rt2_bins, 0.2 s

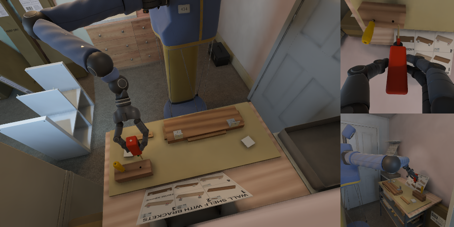R 820 -464 292, 70 -1 -71, 2 100 1, 36, tips 0 -29 176, 15 29 178, -15 29 178. Camera 1126 -333 914, -57 7 -82, 23 97 -7

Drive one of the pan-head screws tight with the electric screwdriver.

0 110 155 137 128 128 128 220 128 128 128 128 128 128 128 128 128
